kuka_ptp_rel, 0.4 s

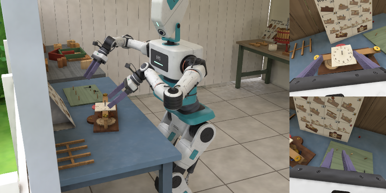R joints 85 83 -70 132 -109 72 47, 478 -319 155, 65 6 -76, 8 -100 -1, 35. L joints 76 38 -77 137 -144 87 73, 468 50 121, 73 -27 -63, -35 -94 -1, 127. Torso joints 284. Base. Camera 1038 1618 784, -41 -84 -36, -89 45 -1

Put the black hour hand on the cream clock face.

R: PTP_REL {A1 -2.89, A2 0.58, A3 -1.58, A4 5.42, A5 -9.56, A6 8.27, A7 19.42}
L: PTP_REL {A1 1.63, A2 15.91, A3 7.94, A4 0.50, A5 14.94, A6 -8.24, A7 -12.02}
